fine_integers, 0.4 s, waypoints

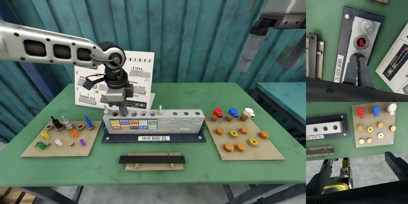R 350 -307 333, 0 0 -100, 0 -100 0, 110. L 459 54 124, 1 -1 -100, 99 -12 1, 5. Base. Head -8 40. Camera 124 -12 440, 76 -10 -64, -13 -99 0
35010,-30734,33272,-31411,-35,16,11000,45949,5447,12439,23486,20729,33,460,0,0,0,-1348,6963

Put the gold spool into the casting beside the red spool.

35031,-30736,33264,-31412,-36,18,11000,45963,5545,12339,23486,20729,32,1860,-3,0,0,-1353,6960
